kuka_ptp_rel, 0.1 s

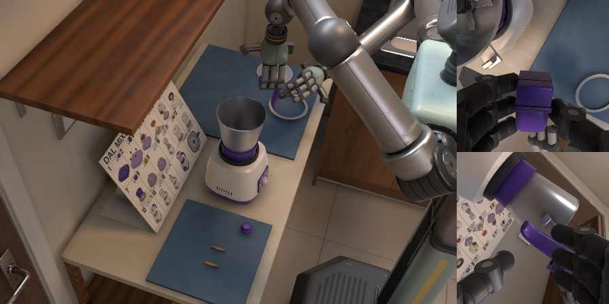R joints 74 85 -119 127 23 26 14, 452 -164 249, 46 89 -1, -63 34 70, 33, tips 0 -26 145, 23 25 147, 0 25 147, -23 25 147. L joints 132 -7 -115 82 -65 44 -67, 505 -95 340, 2 -1 -100, 40 -92 2, 23, tips 0 21 144, 23 -20 146, 0 -20 146, -23 -19 146. Torso joints 815. Base. Camera 289 1053 1291, 18 -65 -74, -95 -32 5

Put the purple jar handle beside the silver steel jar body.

R: PTP_REL {A1 -1.48, A2 -0.23, A3 0.02, A4 0.69, A5 2.04, A6 -1.97, A7 6.95}
R: GRIP(33.9)
L: PTP_REL {A1 -0.66, A2 0.47, A3 0.97, A4 -0.97, A5 -2.04, A6 -0.52, A7 6.14}
L: GRIP(8.5)
